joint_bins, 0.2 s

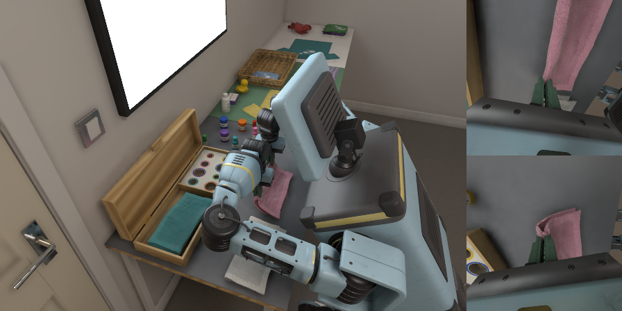R joints 142 56 -96 125 -74 92 -22, 414 -236 65, -9 1 -100, -100 0 9, 4. L joints 134 7 -86 101 103 -92 5, 409 -48 65, -8 -1 -100, -100 -2 8, 4. Torso joints 260. Base. Camera 205 697 899, 28 -71 -64, -93 -36 -2

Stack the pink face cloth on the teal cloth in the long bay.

141 127 130 130 137 133 130 0 136 128 135 129 134 122 131 0 128 128 128 128
